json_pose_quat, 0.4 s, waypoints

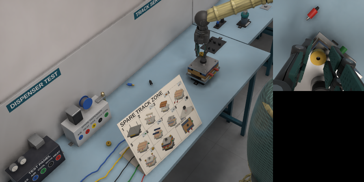R 758 -230 131, 0 0 -100, -84 -54 0, 32. Base. Camera -333 953 1440, 60 -38 -70, -62 -78 -11
{"arm": {"position": [0.758, -0.230, 0.131], "rotation": [0.002, 0.878, -0.479, 0.000], "gripper": 0.032}, "base": [0.000, 0.000, 0.000]}

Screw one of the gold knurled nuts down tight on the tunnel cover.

{"arm": {"position": [0.757, -0.229, 0.131], "rotation": [0.001, 0.998, -0.066, -0.001]}}
